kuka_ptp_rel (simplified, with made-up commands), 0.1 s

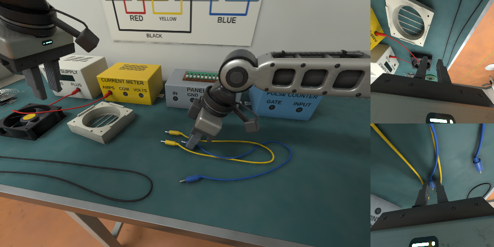R joints 101 25 -98 103 101 -63 -5, 420 20 21, 6 37 -93, -99 15 0, 19. L joints 148 50 -129 109 108 -102 125, 392 319 168, 6 37 -93, -99 16 0, 24. Torso joints 233. Base. Head 6 39. Camera 125 9 317, 77 8 -63, 10 -99 0

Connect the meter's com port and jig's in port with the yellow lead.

R: PTP_REL {A1 1.21, A2 -0.16, A3 0.68, A4 -0.57, A5 1.58, A6 -1.03, A7 -0.64}
R: GRIP(22.4)
L: PTP_REL {A1 -0.04, A2 0.04, A3 -0.03, A4 0.08, A5 -0.05, A6 0.06, A7 0.05}
